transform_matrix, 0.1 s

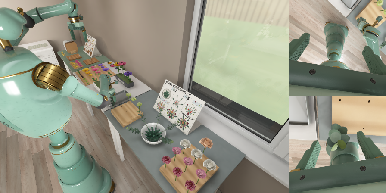R 465 -136 1018, 10 -3 -99, -20 -98 1, 76. L 487 69 1493, 0 0 -100, 0 -100 0, 110. Base. Camera -317 -873 1816, 70 37 -61, 44 -90 -3
right matrix: 0.975 -0.196 0.103 0.465 -0.195 -0.981 -0.026 -0.136 0.106 0.005 -0.994 1.018; gripper: 0.076
left matrix: 1.000 0.000 -0.003 0.487 0.000 -1.000 0.001 0.069 -0.003 -0.001 -1.000 1.493; gripper: 0.110
base: 0.000 0.000 0.000

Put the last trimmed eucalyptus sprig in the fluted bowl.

right matrix: 0.972 -0.205 0.111 0.469 -0.205 -0.979 -0.011 -0.138 0.111 -0.012 -0.994 0.994
left matrix: 1.000 0.000 -0.003 0.486 0.000 -1.000 0.000 0.069 -0.003 0.000 -1.000 1.493
